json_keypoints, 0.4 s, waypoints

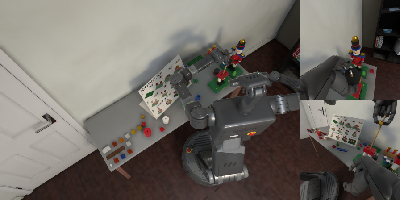R 271 -247 179, -37 34 -87, 68 73 0, 24, tips 15 20 124, 15 74 126, 7 43 74, -10 40 66, -22 39 59. L 485 -133 328, -17 -40 -90, -93 37 1, 35, tips 16 -13 124, 15 -80 125, 7 -45 62, -10 -43 56, -22 -42 51. Base. Camera -423 465 1684, 46 1 -89, -15 -99 -8
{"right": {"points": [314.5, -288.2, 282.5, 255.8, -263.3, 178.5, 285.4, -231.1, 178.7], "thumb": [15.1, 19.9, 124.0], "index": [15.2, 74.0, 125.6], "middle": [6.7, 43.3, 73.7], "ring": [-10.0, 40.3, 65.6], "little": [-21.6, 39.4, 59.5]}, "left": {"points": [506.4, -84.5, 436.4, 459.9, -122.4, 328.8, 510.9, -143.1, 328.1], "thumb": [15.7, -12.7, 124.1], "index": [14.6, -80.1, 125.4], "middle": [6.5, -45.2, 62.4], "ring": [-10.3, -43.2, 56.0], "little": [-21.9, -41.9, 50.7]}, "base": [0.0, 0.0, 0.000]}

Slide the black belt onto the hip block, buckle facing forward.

{"right": {"points": [314.5, -288.6, 282.3, 255.7, -263.9, 178.3, 285.5, -231.6, 178.4], "thumb": [15.1, 20.0, 124.0], "index": [15.2, 73.8, 125.6], "middle": [6.6, 44.0, 73.3], "ring": [-10.0, 40.3, 65.4], "little": [-21.4, 39.1, 59.6]}, "left": {"points": [506.7, -84.0, 362.4, 467.0, -125.6, 255.2, 503.9, -140.7, 254.8], "thumb": [16.1, -26.3, 122.3], "index": [16.3, -66.0, 123.5], "middle": [6.6, -44.4, 62.9], "ring": [-10.6, -42.6, 55.8], "little": [-21.5, -41.9, 50.6]}}
